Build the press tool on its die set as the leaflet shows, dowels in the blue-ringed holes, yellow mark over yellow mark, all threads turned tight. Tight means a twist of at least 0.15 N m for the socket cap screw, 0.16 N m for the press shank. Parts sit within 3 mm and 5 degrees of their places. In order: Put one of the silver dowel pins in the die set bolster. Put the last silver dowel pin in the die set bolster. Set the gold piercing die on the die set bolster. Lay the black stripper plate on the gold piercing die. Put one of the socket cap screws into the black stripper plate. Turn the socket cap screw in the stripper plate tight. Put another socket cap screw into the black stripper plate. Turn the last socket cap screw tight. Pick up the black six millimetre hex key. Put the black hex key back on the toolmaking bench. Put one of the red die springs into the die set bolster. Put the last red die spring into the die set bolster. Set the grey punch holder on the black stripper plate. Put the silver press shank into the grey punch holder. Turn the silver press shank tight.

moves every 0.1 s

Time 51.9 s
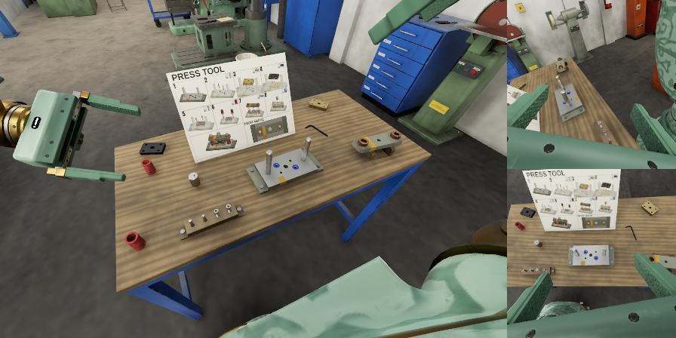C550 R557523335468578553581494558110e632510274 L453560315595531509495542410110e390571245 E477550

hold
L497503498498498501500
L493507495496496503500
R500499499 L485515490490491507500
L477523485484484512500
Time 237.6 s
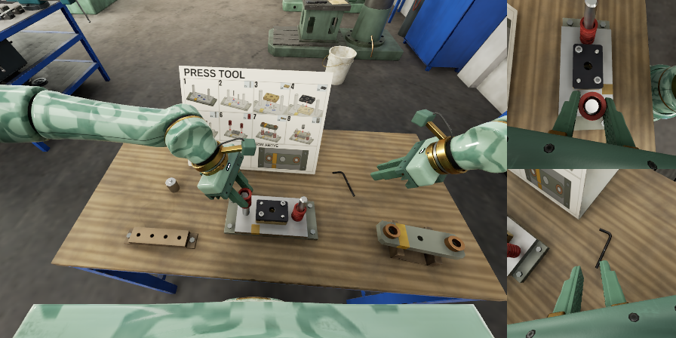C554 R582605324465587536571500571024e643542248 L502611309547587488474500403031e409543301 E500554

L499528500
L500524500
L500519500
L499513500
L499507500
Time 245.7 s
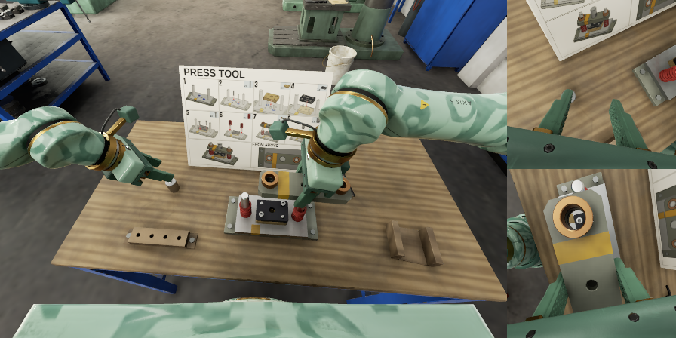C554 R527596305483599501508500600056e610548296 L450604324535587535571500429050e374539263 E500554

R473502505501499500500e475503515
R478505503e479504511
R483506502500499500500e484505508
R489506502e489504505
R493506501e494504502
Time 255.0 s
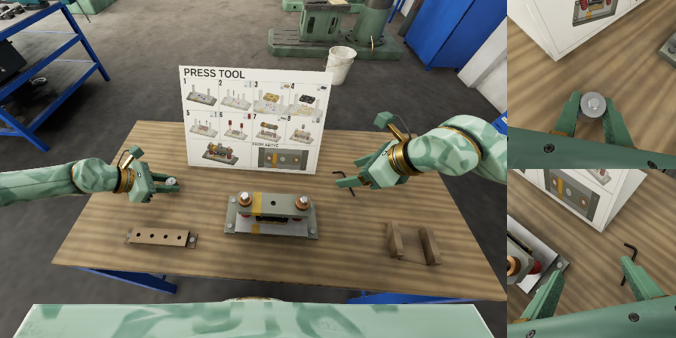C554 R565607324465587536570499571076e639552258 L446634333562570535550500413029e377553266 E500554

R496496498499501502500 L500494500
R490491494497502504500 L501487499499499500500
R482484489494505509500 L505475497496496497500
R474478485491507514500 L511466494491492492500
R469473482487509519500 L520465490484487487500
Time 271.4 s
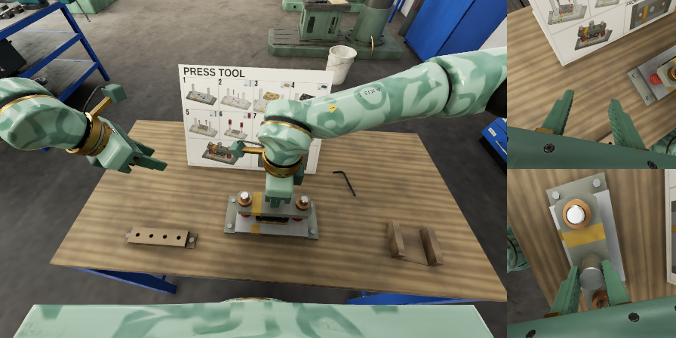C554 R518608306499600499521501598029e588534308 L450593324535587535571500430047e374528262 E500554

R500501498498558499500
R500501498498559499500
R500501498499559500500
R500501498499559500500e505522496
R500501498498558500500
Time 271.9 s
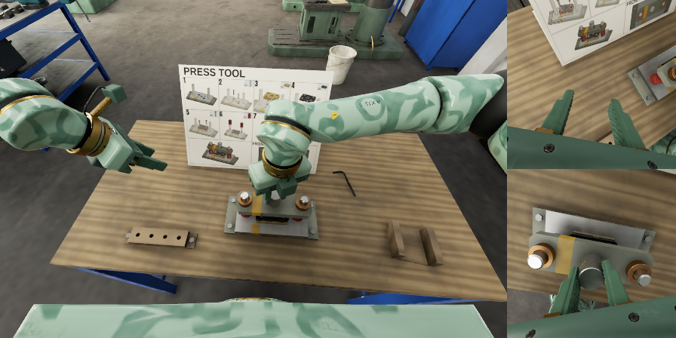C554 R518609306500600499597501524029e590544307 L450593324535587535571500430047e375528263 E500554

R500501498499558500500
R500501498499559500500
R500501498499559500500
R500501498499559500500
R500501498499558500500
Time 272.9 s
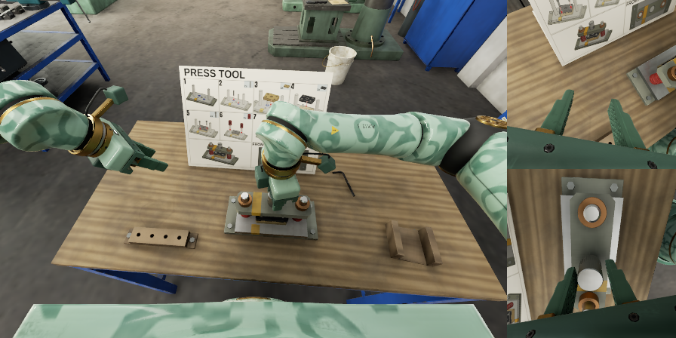C554 R518609307499600499531499405038e590559304 L450594324535587535571500430047e375528263 E500554

R500500499499441501500
R500500500499441501500
R500499500500441501500
R500499500501441501500
R500499499500442500500
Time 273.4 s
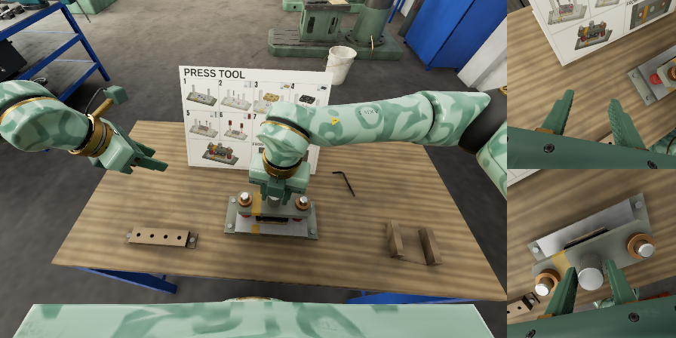C554 R518610307499600498597501476038e591548306 L450594324535587535571500430047e375528263 E500554

R500499499500442500500
R500499500500442501500
R500499500500442501500
R500499500500441501500
R500499500500441500500
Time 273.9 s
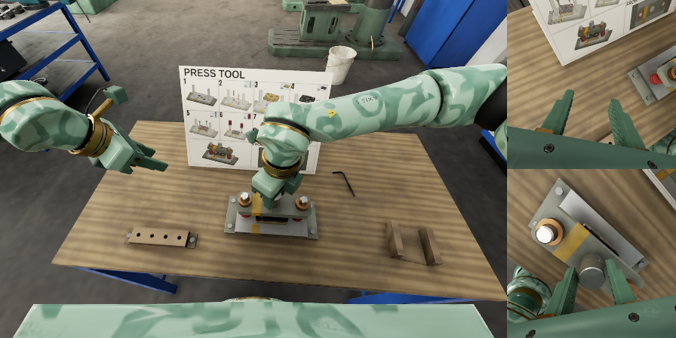C554 R518609306500600498555502584038e589538308 L450594324535587535571500430047e375528263 E500554

R500499500500442500500
R500499500500442501500
R500499500500441501500e497489500
R500500499500442500500
R500500499500442500500
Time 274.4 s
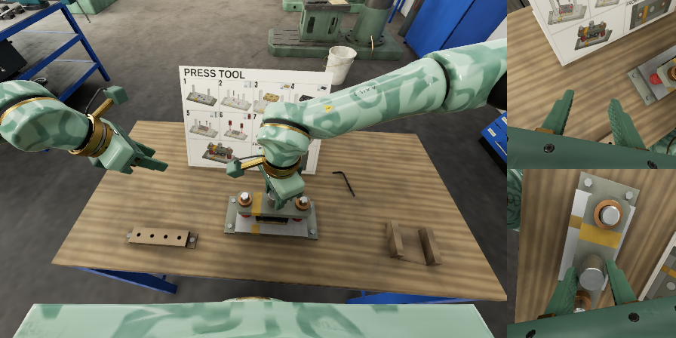C554 R518610306500600499448501586038e586530308 L450594324535587535571500430047e375528263 E500554

R500499500500441500500
R500499500499441500500
R500499500499442500500
R500499500500442501500
R501500499500442501500
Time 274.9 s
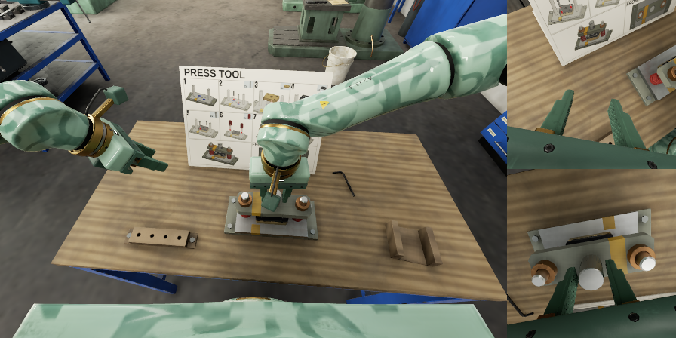C554 R518609307500600499400500490038e583523308 L450594324535587535571500430047e375528263 E500554

R501500499500446500500
R500499500500466500500
R499499500500488500500
R500500500
hold
hold
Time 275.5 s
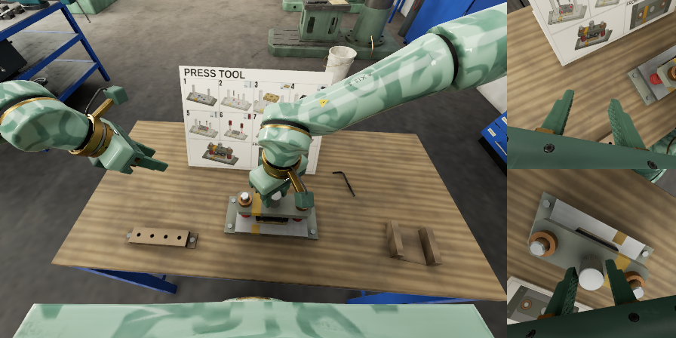C554 R518610307500600499419499442038e582520307 L450594324535587535571500430047e375528263 E500554

hold
R500500499500525500462
R500500499500550500500
R500500499500558500500
R500500499500559500500
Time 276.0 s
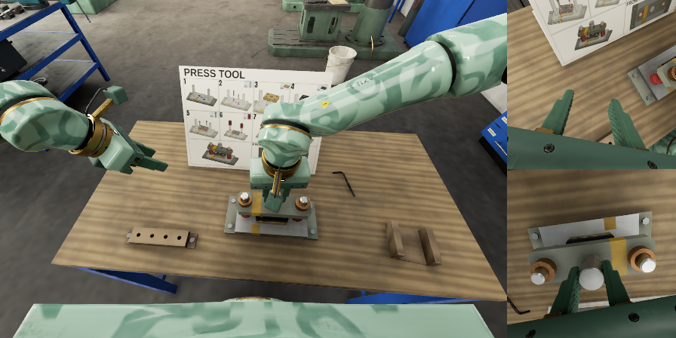C554 R518610307500600499400500497029e583523308 L450594324535587535571500430047e375528263 E500554

R500500499500559500500
R500500499500559500500
R500500499500559500500
R500500499500559499500
R500500499500558499500
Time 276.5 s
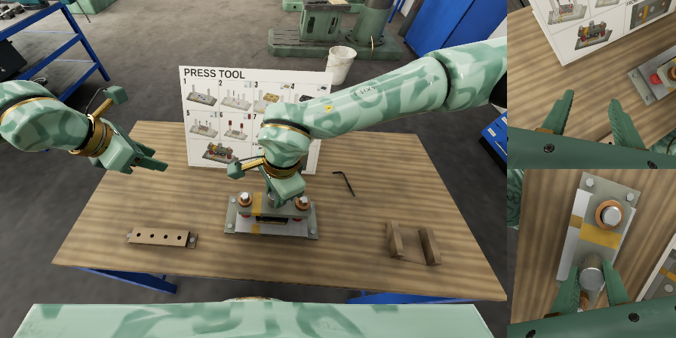C554 R518610307500600499465501594029e586530308 L450594324535587535571500430047e375528263 E500554

R500500499500558499500
R500500499500559499500
R500500499500559500500
R500500499500558500500
R500500499499558500500
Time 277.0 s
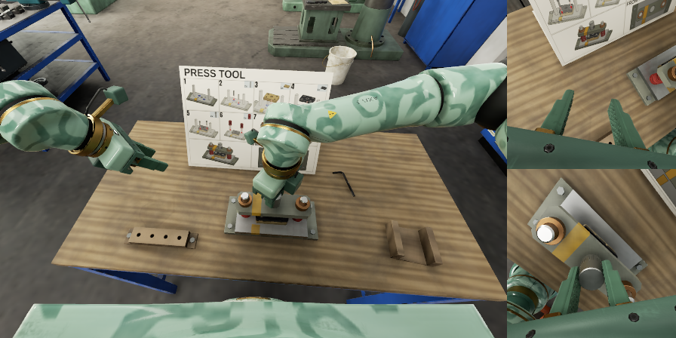C554 R518610307500600499569501572029e589539308 L450594324535587535571500430047e375528263 E500554

R500500499499559500500
R500500498500559499500
R500500498499558500500e502521497
R500500498499558500500
R500500498499558500500
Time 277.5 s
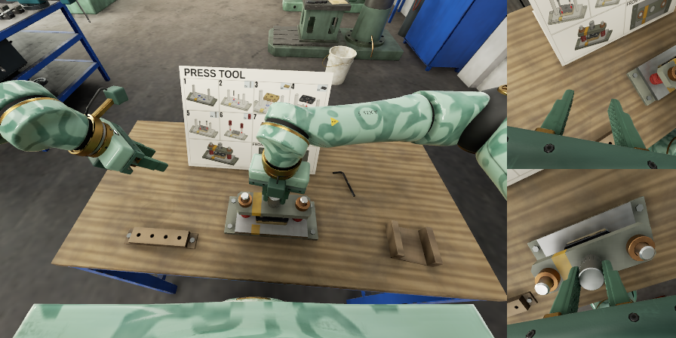C554 R518610307500600499595500469029e590549306 L450594324535587535571500430047e375528263 E500554

R500500498499559500500
R500500498499559500500
R500500498499558500500
R500500498499558500500
R500500498499550500510
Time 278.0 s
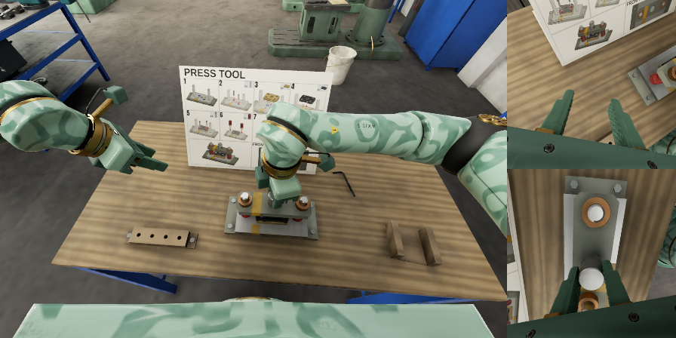C554 R518610307500600499514499401029e590559304 L450594324535587535571500430047e375528263 E500554

R500500498499509500509
R500500498499464500500
R500500499500444500500
R500500500500441500500
R500499500499442500500
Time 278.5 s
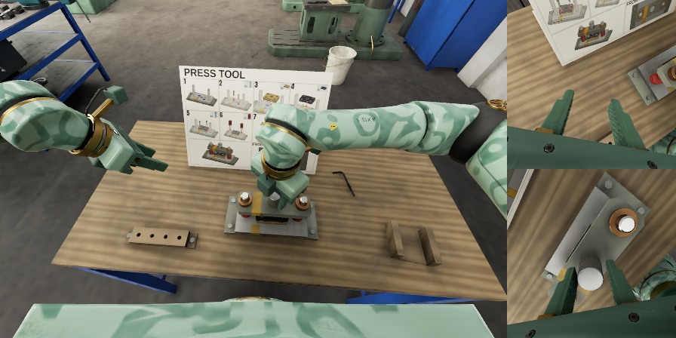C554 R518610306500600499577499436038e590554305 L450594324535587535571500430047e375528263 E500554

R500499500499442501500
R500499500500442501500
R500499500500442501500
R500499500500441500500
R501500500500441500500
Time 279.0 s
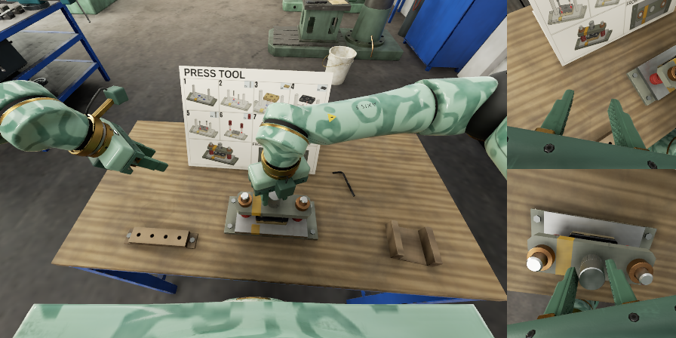C554 R518610307500600499591500542038e589543307 L450594324535587535571500430047e375528263 E500554

R500500499500442500500e497487502
R500499499500442501500
R500499500499441501500
R500499500500441500500
R500499500500442500500
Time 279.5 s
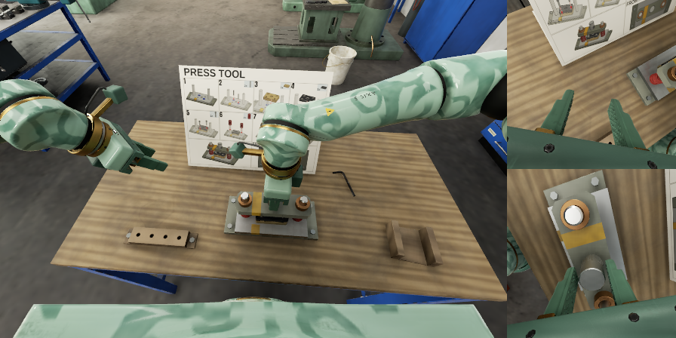C554 R518610306500600499501501600038e587535308 L450593324535587535571500430047e375528263 E500554

R500499500500442500500
R500500500500442501500
R500500499499441500500
R500499499500441500500
R500499500500442501500
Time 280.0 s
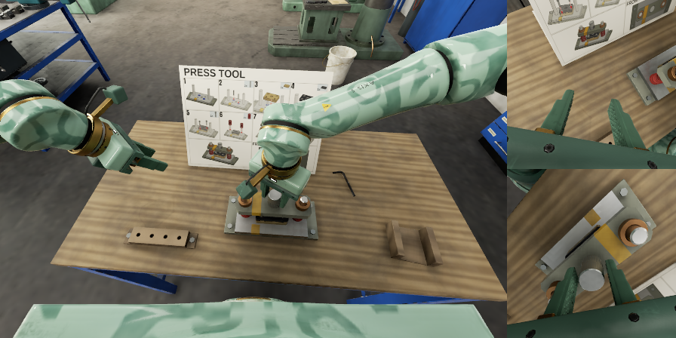C554 R518610306500600499411500545038e585526308 L450593324535587535571500430047e375528263 E500554

R500499500500442500500
R500499500500441500500
R500499499500442500500
R501500499500446500500
R500499500500466500500
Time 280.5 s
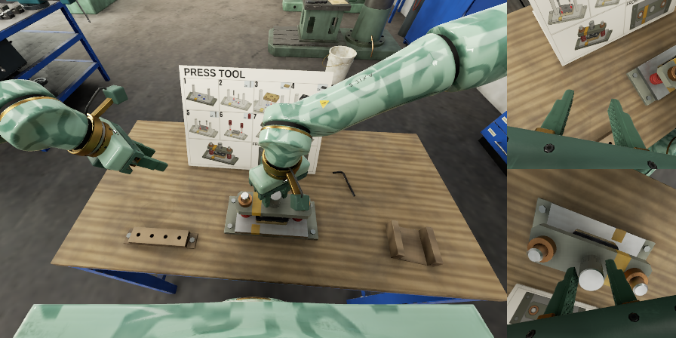C554 R518610306500600499416499445038e582520307 L450593324535587535571500430047e375528263 E500554

hold
hold
hold
R500500499500525500462
R500500499500550500500
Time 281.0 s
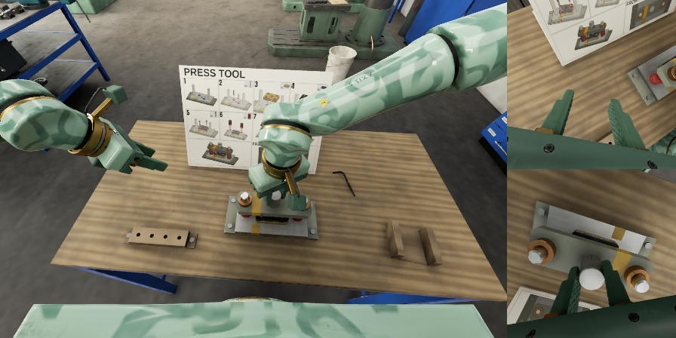C554 R518609307500600499406499465029e582520307 L450593324535587535571500430047e375528263 E500554

R500500499500558500500
R500500499500559500500
R500500499500559500500
R500500499500559500500
R500500499500558500500
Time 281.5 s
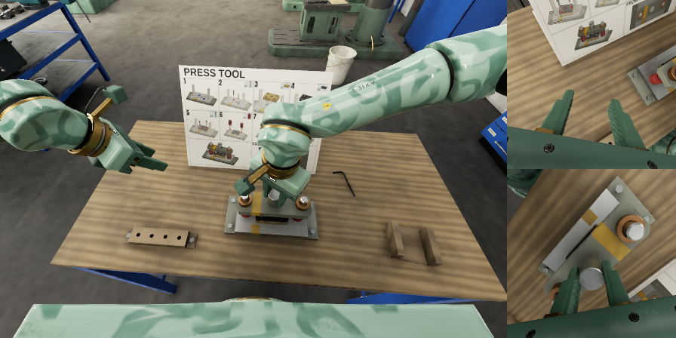C554 R518609306500600499421500561029e585527308 L450593324535587535571500430047e374528263 E500554

R500500499500558500500
R500500499500559500500
R500500499500559500500e506519500
R500501499500558500500
R500501499500558500500
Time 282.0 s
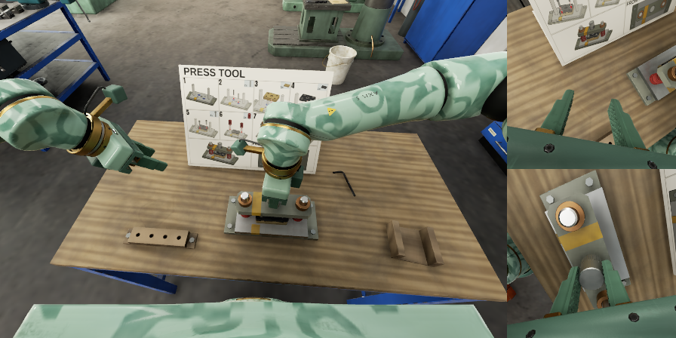C554 R518609306500600499531501595029e588535308 L450593324535587535571500430047e374528263 E500554

R500501499500559500500
R500501499500559500500
R500501499500558500500
R500501499500558500500
R500501499500559500500
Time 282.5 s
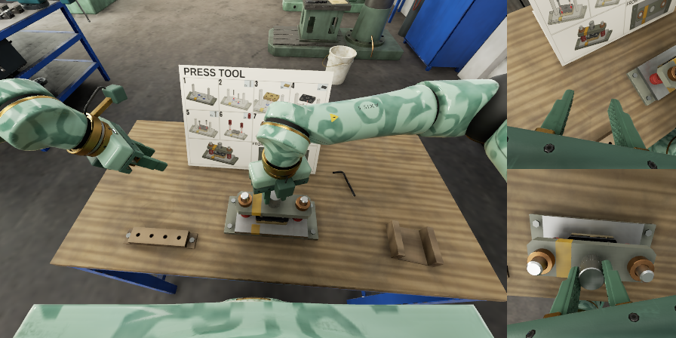C554 R518609307500600499599501513029e590544307 L450593324535587535571500430047e375528263 E500554

R500501499500559500500
R500501498500558500500
R500501498500558500500
R500501498500559500500
R500501498500559500500
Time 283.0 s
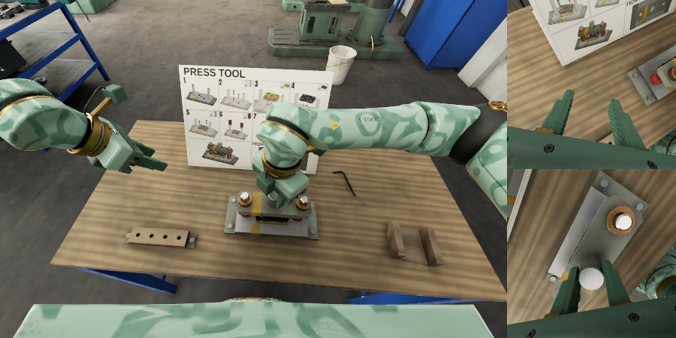C554 R518609306500600500554500416029e591554305 L450593324535587535571500430047e375528263 E500554

R500501498500558500500
R500501498500550500510
R500501498500509500509
R500500499500464500500
R500499500500444500500
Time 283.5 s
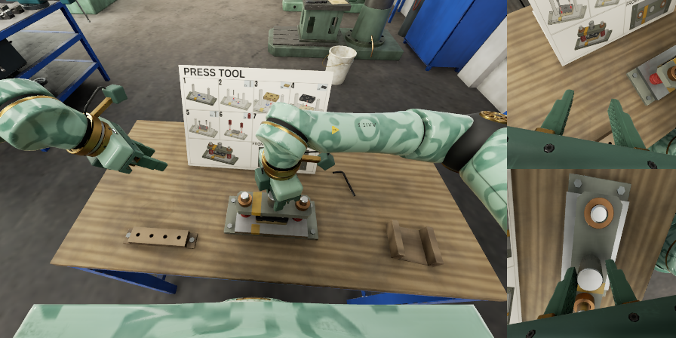C554 R518610306500600499531500405038e590558304 L450593324535587535571500430047e374528263 E500554

R500500500500441500500
R500499500500441500500
R500499500500442500500
R500499500500442500500
R500499500500441500500
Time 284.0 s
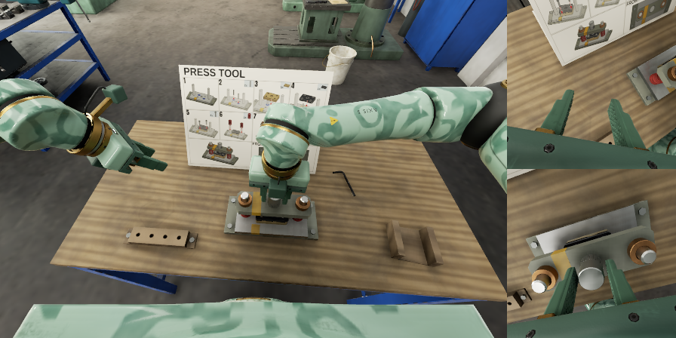C554 R518610306500600500600500498038e590547307 L450593324535587535571500430047e375528263 E500554

R500499499500442500500
R500499499500442500500
R500499500500441500500
R500500500500442500500
R500500500499442500500
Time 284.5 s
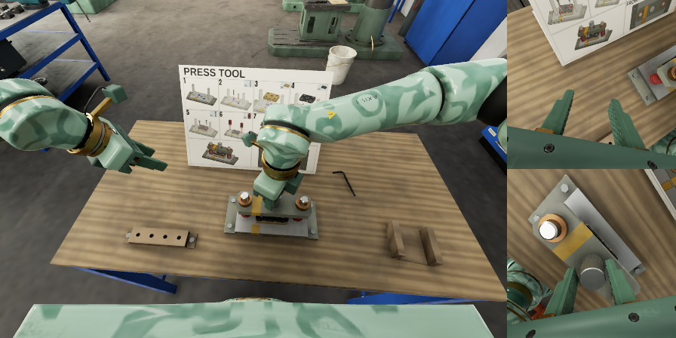C554 R518610306500600500545500589038e588537308 L450593324535587535571500430047e375528263 E500554

R500499500499441500500
R500499500500442501500
R501499499500442501500
R501499499500442500500
R500499500500441500500
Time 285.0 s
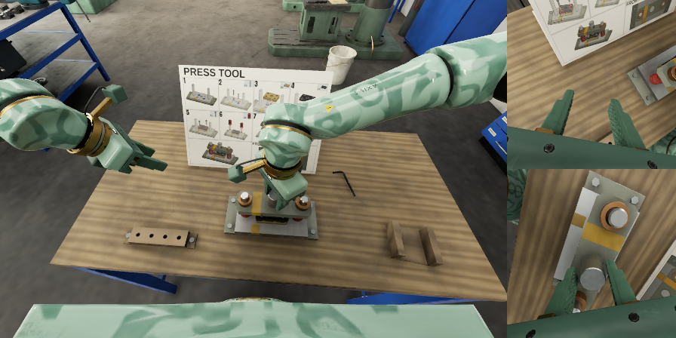C554 R518610306499600499439501579038e586529308 L450593324535587535571500430047e374528263 E500554

R499500500500441500500
R500500500500442500500
R500499500500442500500
R500499499500441500500
R500499499500441500500
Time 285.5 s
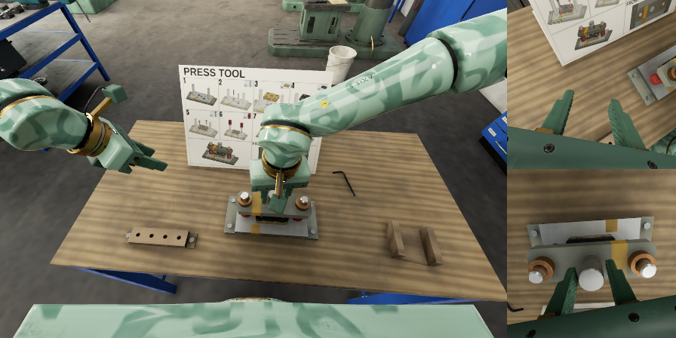C554 R518610306499600499402499479038e583522308 L450593324535587535571500430047e375528263 E500554

R500499500500446500500
R501500500500467500500
R500500500500489500500
hold
hold
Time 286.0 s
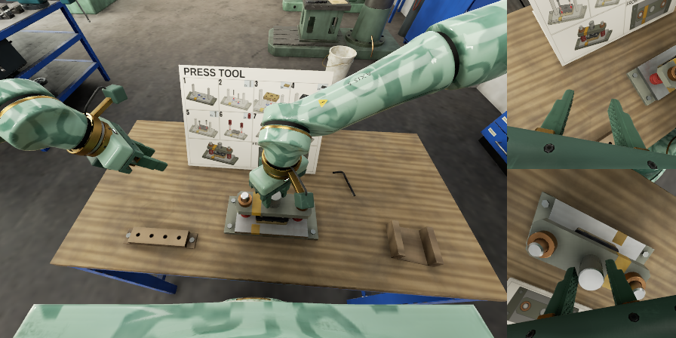C554 R518610306500600499419499442038e581519307 L450593324535587535571500430047e374528263 E500554

R500499499500523500462
R501499499500546500500
R501500500500554500500e507513501
R500500499500555500500
R500500499500555500500
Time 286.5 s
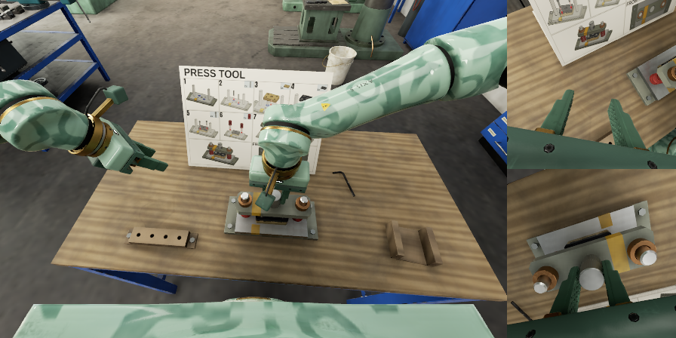C554 R518610307500600499403500524029e584524308 L450594324535587535571500430047e375528263 E500554

R500500499500555500500
R500500499499554500500
R500500499499554500500
R500500499500554500500
R500500499499555500500
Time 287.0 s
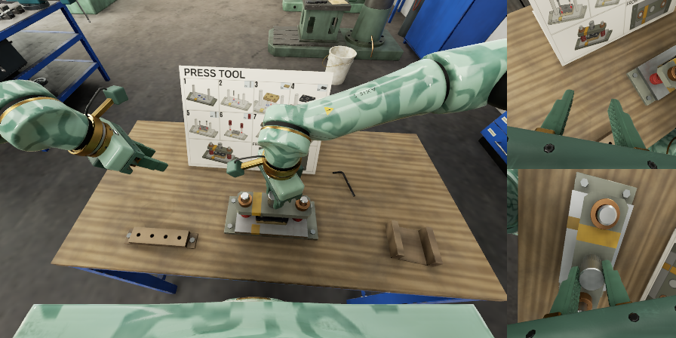C554 R518610307499600499472501596029e586531308 L450594324535587535571500430047e375528263 E500554

R500500499499555500500
R500500499499554500500
R500500499499554500500
R500500498499554500500
R500500498499555500500
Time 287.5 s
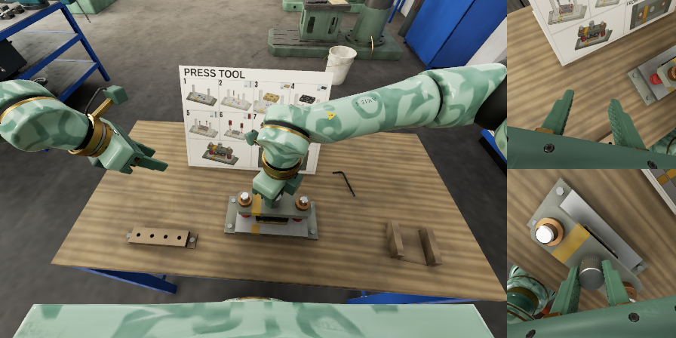C554 R518610307500600499569501572029e589539308 L450594324535587535571500430047e375528263 E500554

R500500498499555500500
R500500498499554500500
R500500498499554500500
R500500498499554500500
R500500498499554500500
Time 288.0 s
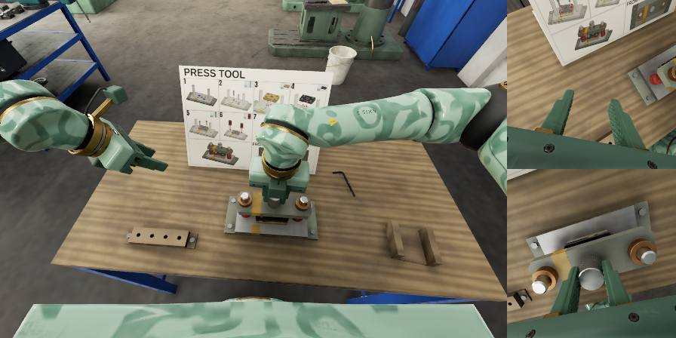C554 R518610307500600499597500476029e590547306 L450594324535587535571500430047e375528263 E500554

R500500498500554500500
R500500498500555500500
R500500498499555500500
R500500498500555500500
R500500498500555500500
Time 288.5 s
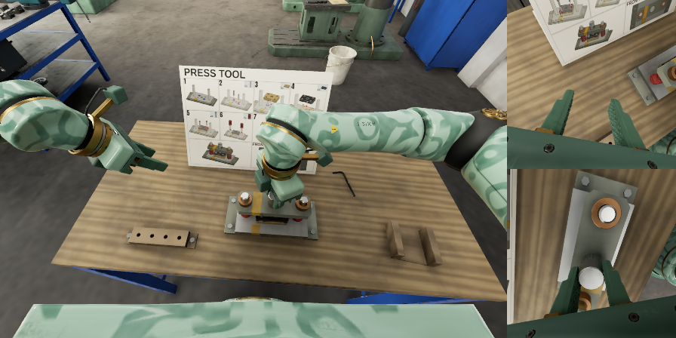C554 R518610307500600499530500405030e591557304 L450594324535587535571500430047e375528263 E500554

R501501498499554499500
R501501498500544500500
R501501498500532500500
R501501498499520500500
R501501498499511500500
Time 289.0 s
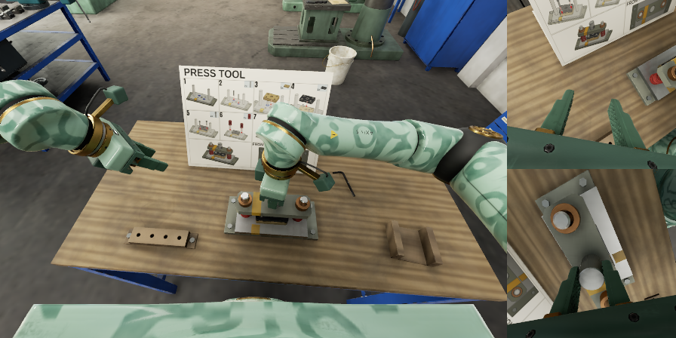C554 R518610307499600499472499404029e590564302 L450594324535587535571500430047e375528263 E500554

hold
hold
hold
R500500498500502499517
hold
R500497498
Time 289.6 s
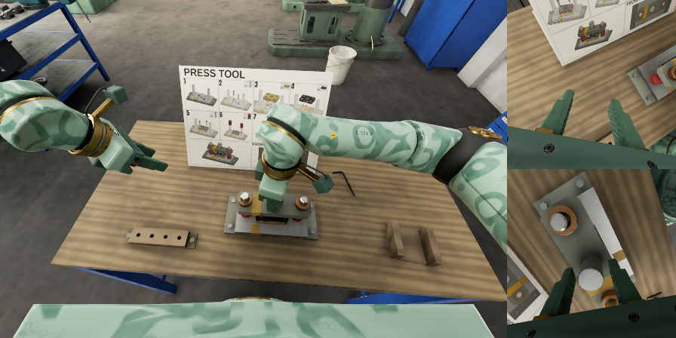C554 R518610307500600499468499405045e590564302 L450594324535587535571500430047e375528263 E500554

R501488499500500500500
R502479501500497501500
R507474503501490502500
R514474505503481502500
R521482506505472502500
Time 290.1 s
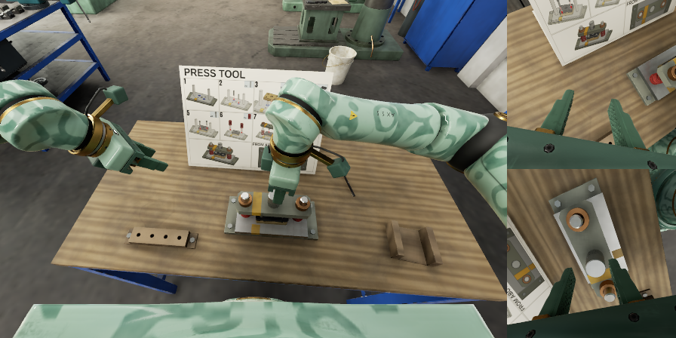C554 R521600308497600501483501402046e594556303 L450594324535587535571500430047e375528263 E500554

R524491508507465503500
R525498509508462503500
R524501508508461501500
R522502507509461500500
R520503507511461500500
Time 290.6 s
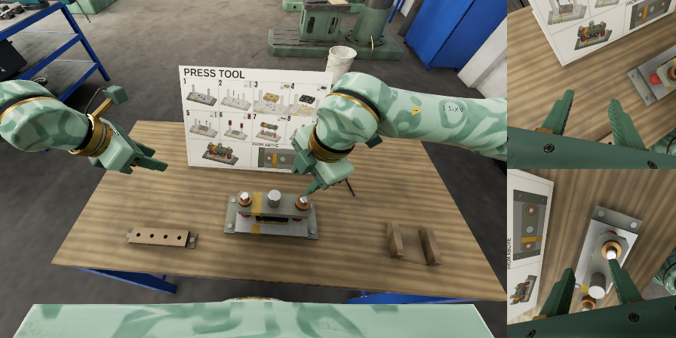C554 R534598312488599512551516416046e612550295 L450594324535587535571500430047e375528263 E500554

R520503507512461500500
R520503507512461498500
R520504507513461497500
R520504507514461497500
R521504507514462496500
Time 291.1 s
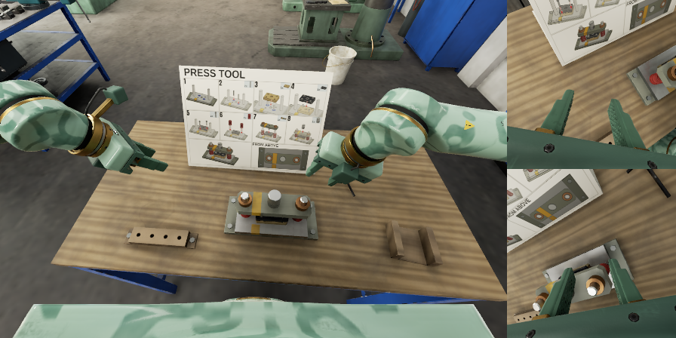C554 R545600317477595523594528479046e627547282 L450594324535587535571500430047e375528263 E500554

R522504507515463495500
R523504508516464494500
R524505507517464494500
R526505508516466493500
R527504508515470493500
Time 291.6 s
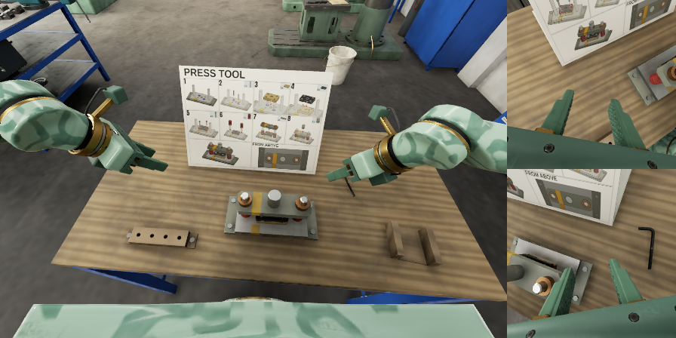C554 R558603321468589532585513550046e637545266 L450594324535587535571500430047e374528263 E500554

R522503507511479495500
R515501505507487497500
R507500502
R502500500501499500500
hold
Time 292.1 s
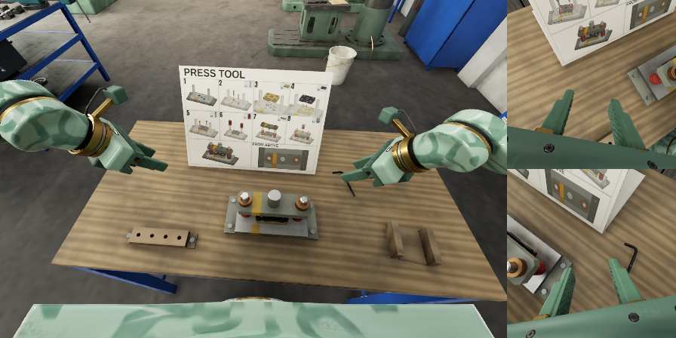C554 R565604324464586536572501569046e640544259 L450594324535587535571500430047e375528263 E500554

hold
hold
hold
hold
hold
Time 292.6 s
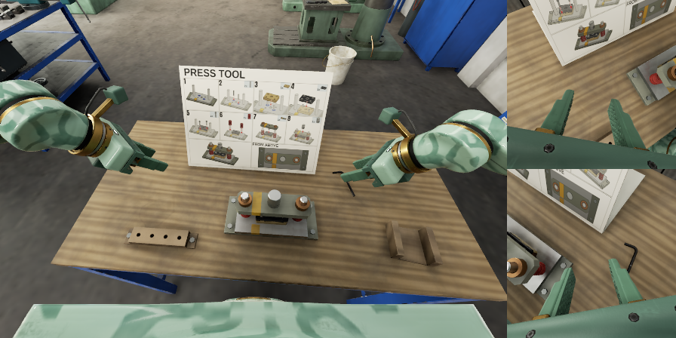C554 R565604324464586536572501569046e640544259 L450594324535587535571500430047e375528263 E500554

hold
hold
hold
hold
hold
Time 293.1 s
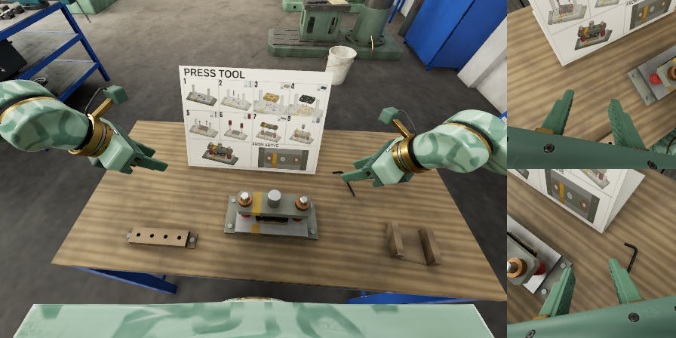C554 R565604324464586536572501569046e640544259 L450594324535587535571500430047e375528263 E500554

done
